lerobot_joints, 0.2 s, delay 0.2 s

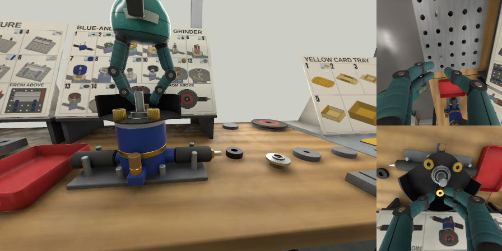R joints 120 37 -70 99 95 -91 -10, 459 43 136, 9 7 -99, -14 99 5, 16, tips 0 -17 146, 12 16 146, -12 16 147. L joints 114 118 -75 113 -69 98 14, 372 452 195, 0 0 -100, 98 -17 0, 19, tips 0 19 145, 12 -18 146, -12 -18 147. Torso joints 398. Base. Head -6 16. Camera 190 -10 151, 96 -10 -27, -11 -99 0
{"right_j1.pos": 119.8, "right_j2.pos": 37.5, "right_j3.pos": -70.2, "right_j4.pos": 98.5, "right_j5.pos": 95.1, "right_j6.pos": -91.0, "right_j7.pos": -10.2, "right_grip.pos": 13, "right_thumb_x.pos": 0.0, "right_thumb_y.pos": -17.3, "right_thumb_z.pos": 145.6, "right_index_x.pos": 11.5, "right_index_y.pos": 15.9, "right_index_z.pos": 146.3, "right_middle_x.pos": -11.5, "right_middle_y.pos": 16.4, "right_middle_z.pos": 146.8, "left_j1.pos": 114.1, "left_j2.pos": 117.7, "left_j3.pos": -75.0, "left_j4.pos": 113.3, "left_j5.pos": -69.2, "left_j6.pos": 97.9, "left_j7.pos": 13.6, "left_grip.pos": 15, "left_thumb_x.pos": 0.0, "left_thumb_y.pos": 18.6, "left_thumb_z.pos": 145.1, "left_index_x.pos": 11.5, "left_index_y.pos": -17.7, "left_index_z.pos": 146.5, "left_middle_x.pos": -11.5, "left_middle_y.pos": -17.7, "left_middle_z.pos": 146.7, "t1.pos": 397.8, "forward.pos": 0.0, "left.pos": 0.0, "turn_left.pos": 0.0, "pan.pos": -6.1, "tilt.pos": 15.8}

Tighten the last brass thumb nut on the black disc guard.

{"right_j1.pos": 119.0, "right_j2.pos": 37.3, "right_j3.pos": -70.6, "right_j4.pos": 99.2, "right_j5.pos": 94.1, "right_j6.pos": -90.3, "right_j7.pos": -9.5, "right_grip.pos": 13, "right_thumb_x.pos": 0.0, "right_thumb_y.pos": -16.7, "right_thumb_z.pos": 145.0, "right_index_x.pos": 11.5, "right_index_y.pos": 16.5, "right_index_z.pos": 146.4, "right_middle_x.pos": -11.5, "right_middle_y.pos": 16.3, "right_middle_z.pos": 146.9, "left_j1.pos": 114.1, "left_j2.pos": 117.7, "left_j3.pos": -75.0, "left_j4.pos": 113.3, "left_j5.pos": -69.2, "left_j6.pos": 97.9, "left_j7.pos": 13.6, "left_grip.pos": 15, "left_thumb_x.pos": 0.0, "left_thumb_y.pos": 19.5, "left_thumb_z.pos": 145.1, "left_index_x.pos": 11.5, "left_index_y.pos": -18.5, "left_index_z.pos": 146.5, "left_middle_x.pos": -11.5, "left_middle_y.pos": -17.6, "left_middle_z.pos": 146.8, "t1.pos": 397.7, "forward.pos": 0.0, "left.pos": -0.1, "turn_left.pos": 0.0, "pan.pos": -6.2, "tilt.pos": 15.8}
